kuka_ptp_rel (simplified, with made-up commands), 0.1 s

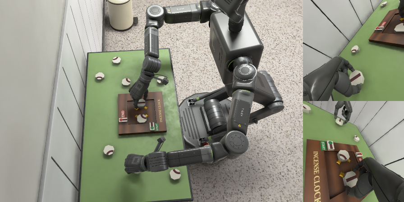R joints 98 5 -95 87 62 -58 51, 519 142 834, 0 0 -100, 76 64 0, 33, tips 15 13 124, 15 76 126, 7 45 63, -10 42 56, -22 42 51. L joints 84 67 -72 67 102 -61 -34, 585 482 847, 0 0 -100, -88 47 0, 27, tips 15 -16 124, 15 -72 125, 6 -44 66, -10 -41 59, -21 -41 54. Torso joints 191. Camera 589 907 2027, -9 -54 -84, -99 16 1

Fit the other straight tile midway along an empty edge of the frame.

R: PTP_REL {A1 0.27, A2 0.00, A3 0.24, A4 0.01, A5 0.34, A6 -0.25, A7 -0.17}
R: GRIP(37.6)
R: SET_thumb({thumb_x 0.0, thumb_y -3.1, thumb_z 0.0})
R: SET_index({index_x 0.0, index_y 4.2, index_z -0.1})
R: SET_middle({middle_x 0.0, middle_y 0.0, middle_z 1.1})
L: PTP_REL {A1 0.43, A2 0.34, A3 -0.20, A4 4.52, A5 -3.42, A6 0.78, A7 6.85}
L: GRIP(12.1)
L: SET_middle({middle_x 0.0, middle_y 0.0, middle_z -1.4})
L: SET_little({little_x -0.1, little_y -0.8, little_z -1.0})
